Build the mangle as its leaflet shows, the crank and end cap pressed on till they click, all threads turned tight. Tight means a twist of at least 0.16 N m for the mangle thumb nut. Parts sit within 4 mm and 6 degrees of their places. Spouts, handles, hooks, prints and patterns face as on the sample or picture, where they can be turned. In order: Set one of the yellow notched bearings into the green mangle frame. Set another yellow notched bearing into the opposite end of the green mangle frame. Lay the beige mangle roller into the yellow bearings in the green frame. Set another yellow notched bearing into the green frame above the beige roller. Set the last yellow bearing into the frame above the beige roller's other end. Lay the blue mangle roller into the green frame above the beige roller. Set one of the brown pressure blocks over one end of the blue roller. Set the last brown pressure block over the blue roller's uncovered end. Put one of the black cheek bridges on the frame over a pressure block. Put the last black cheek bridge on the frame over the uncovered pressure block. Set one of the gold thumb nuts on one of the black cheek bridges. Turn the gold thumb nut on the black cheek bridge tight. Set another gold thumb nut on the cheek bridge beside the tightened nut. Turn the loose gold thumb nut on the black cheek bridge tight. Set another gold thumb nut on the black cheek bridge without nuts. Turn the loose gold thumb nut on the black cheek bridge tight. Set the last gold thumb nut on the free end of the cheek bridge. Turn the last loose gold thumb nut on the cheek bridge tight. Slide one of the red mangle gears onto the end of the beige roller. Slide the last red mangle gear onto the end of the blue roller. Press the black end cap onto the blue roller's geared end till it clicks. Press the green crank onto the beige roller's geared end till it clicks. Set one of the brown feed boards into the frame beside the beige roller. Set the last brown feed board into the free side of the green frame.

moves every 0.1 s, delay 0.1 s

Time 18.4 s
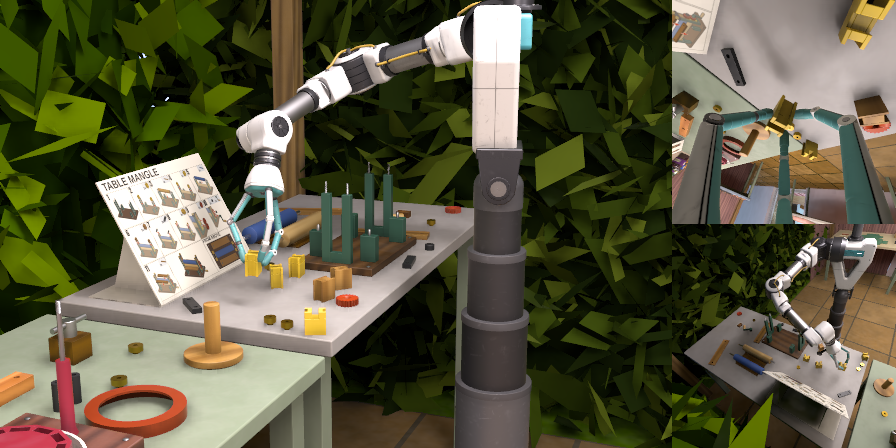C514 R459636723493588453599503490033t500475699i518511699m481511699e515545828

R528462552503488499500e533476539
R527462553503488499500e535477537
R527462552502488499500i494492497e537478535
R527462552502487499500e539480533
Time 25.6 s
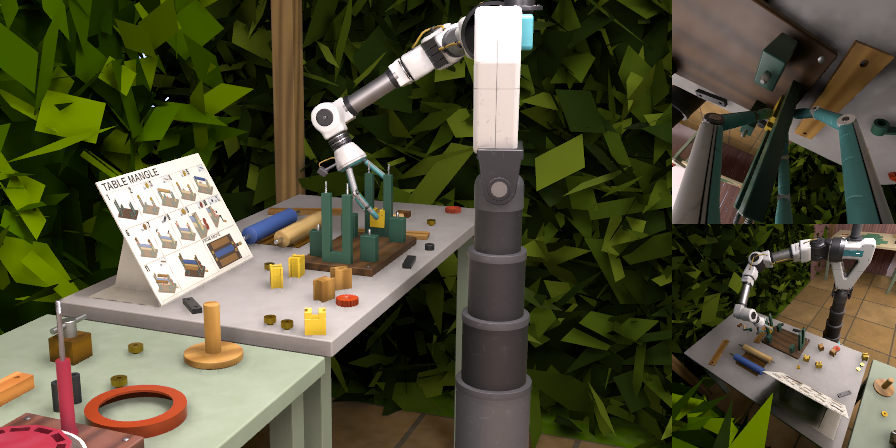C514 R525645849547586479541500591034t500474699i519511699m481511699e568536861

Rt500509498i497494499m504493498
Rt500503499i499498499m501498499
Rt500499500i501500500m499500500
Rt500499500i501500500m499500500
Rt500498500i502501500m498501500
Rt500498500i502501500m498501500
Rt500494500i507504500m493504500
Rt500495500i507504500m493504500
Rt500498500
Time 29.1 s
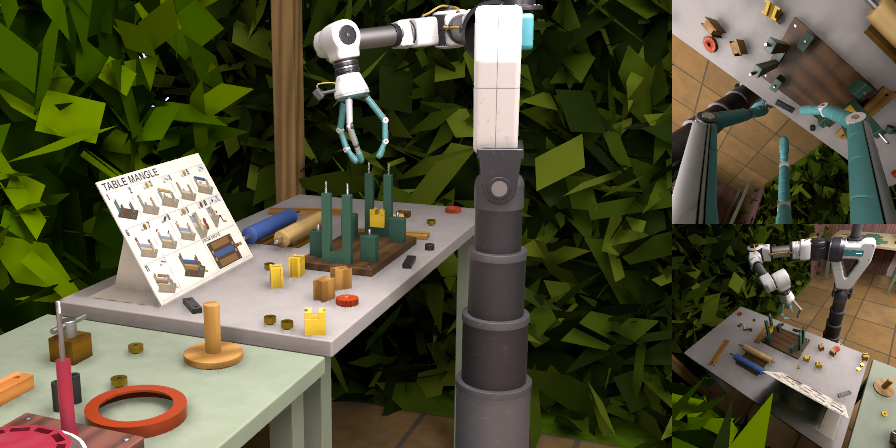C514 R514599795516598486528509596055t500466699i529517699m471517699e568525861

R490512429501495514500
R491514429502495515500
R491516430502495515500
R490518430502495515500
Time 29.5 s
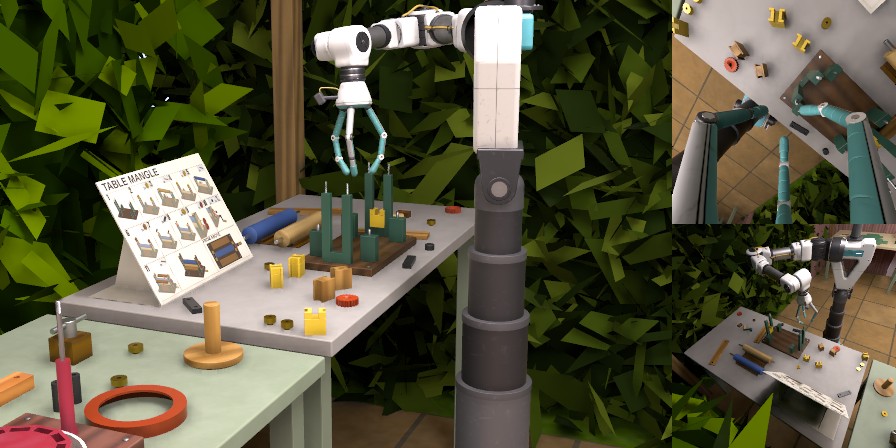C514 R509604772501599489521511597055t500466699i529517699m471517699e548525856

R490520430502495514500e430508462
R490520431503495514500
R490521431503496513500
R490522432503496513500
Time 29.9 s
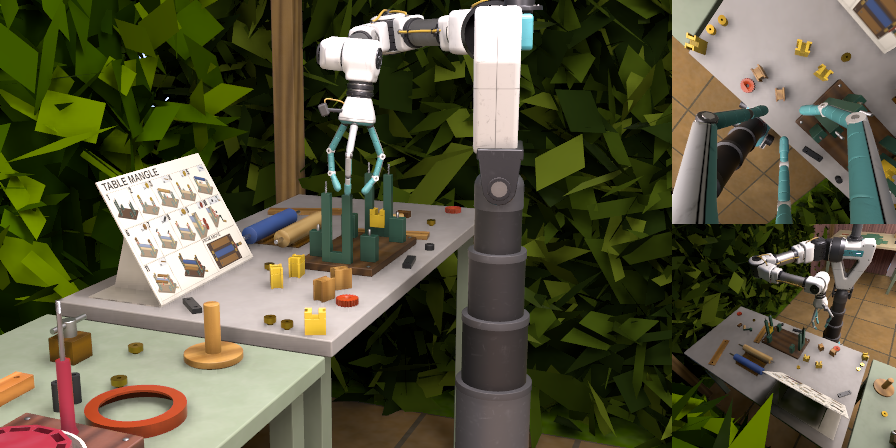C514 R505611750486599492514510598055t500466699i529517699m471517699e523528840

R490524432503496512500
R489525433503496512500
R489525433503496511500e453523425
R488526433503496511500e461523424
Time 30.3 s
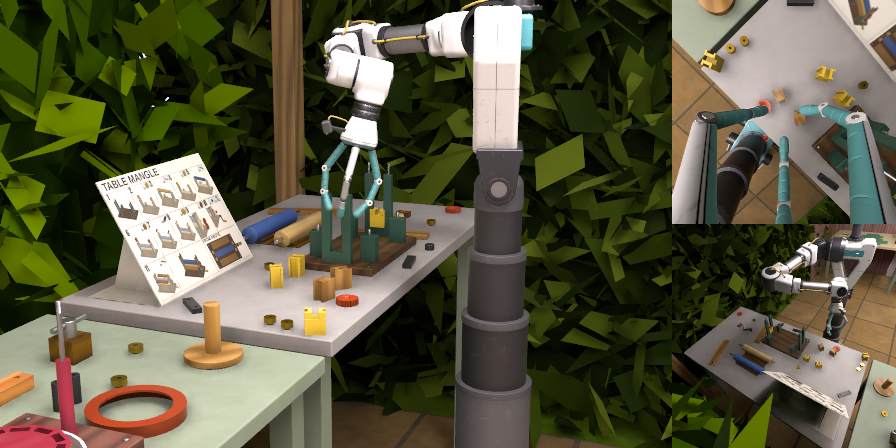C514 R500619728473596494508508599055t500466699i529517699m471517699e503536815

R488526433503496511500e468521423
R488527434503497511500
R488526434503497511500
R489527434503497510500
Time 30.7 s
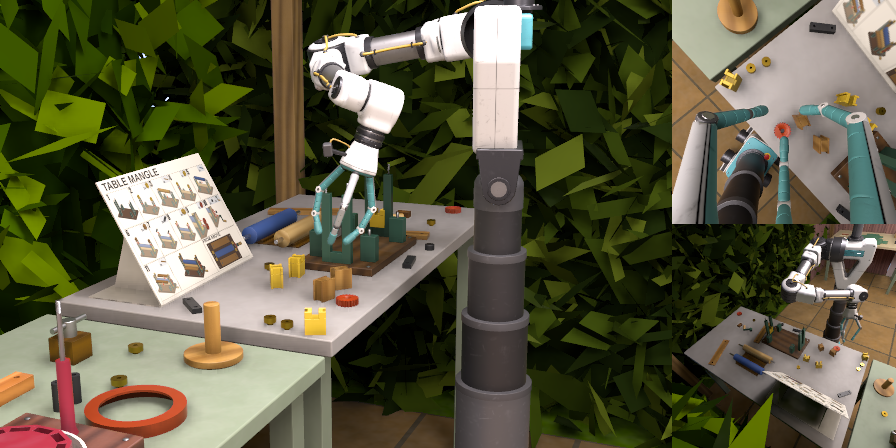C514 R495627707462592497504505600055t500466699i529517699m471517699e494543788

R488527434503496510500
R489529437503497510500
R490530443503497509500
R493530458502498507500
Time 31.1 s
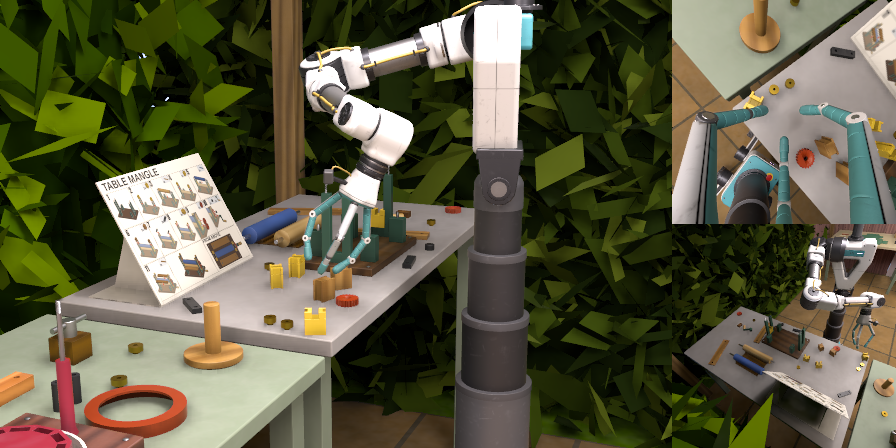C514 R491637686452588499500501600055t500466699i529517699m471517699e493551764

R496528474501498505500
R498521488
hold
hold
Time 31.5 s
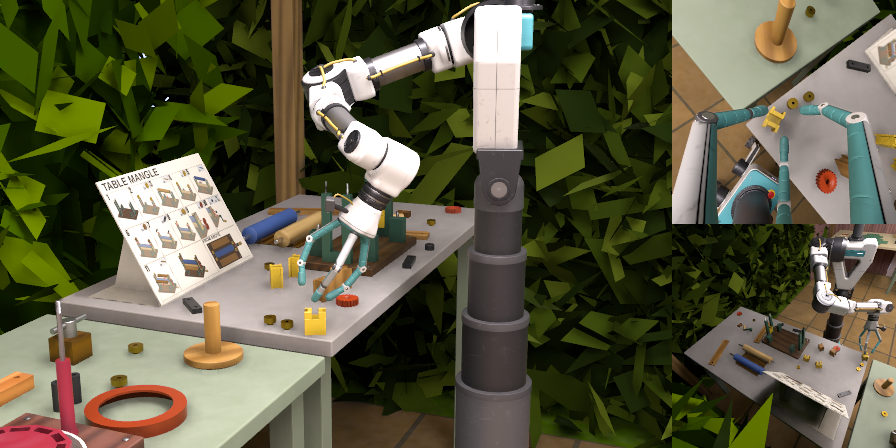C514 R489645677448585499498500600055t500466699i529517699m471517699e495555756

R501501499
hold
hold
hold
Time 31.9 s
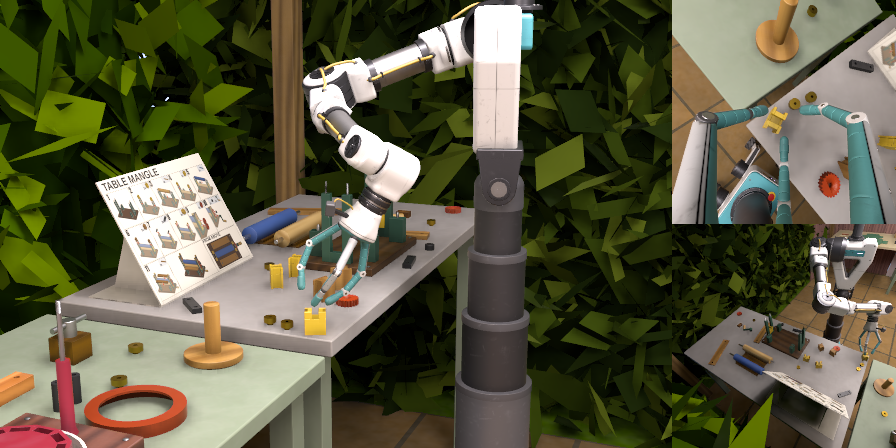C514 R489646677448585499498500600055t500466699i529517699m471517699e495556757

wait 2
R501504499
R501510499
R501519499
R501524499
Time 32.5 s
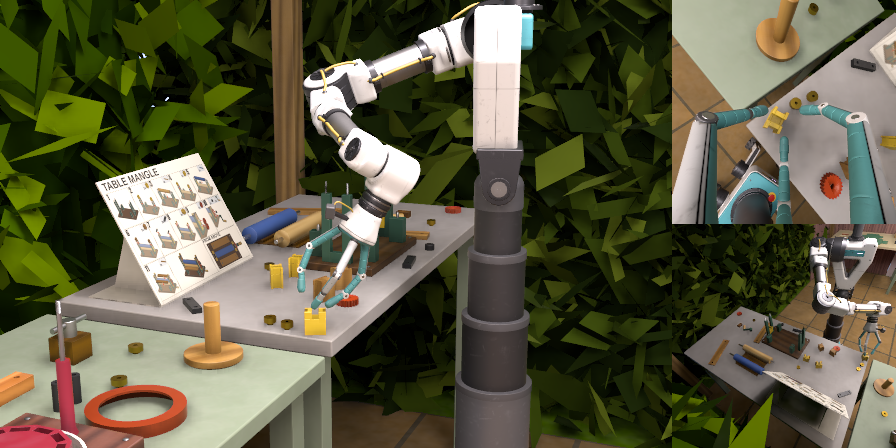C514 R489650677448585499498500600055t500466699i529517699m471517699e496557756

R501524500
R501520499
R501512499
hold
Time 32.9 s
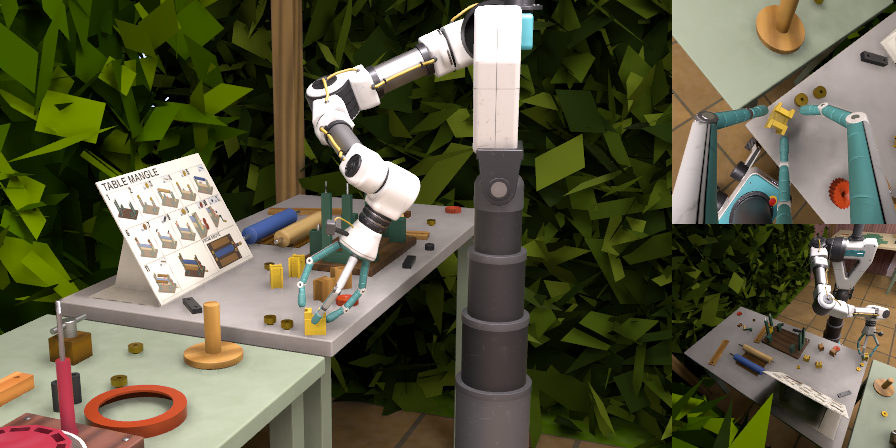C514 R489656677448585499498500600055t500466699i529517699m471517699e498561755

hold
Rt500503500i498499500m502499500
Rt500508500i493496500m506496500
Rt500512500i490495500m509494500
Rt500512500i490495500m509494500
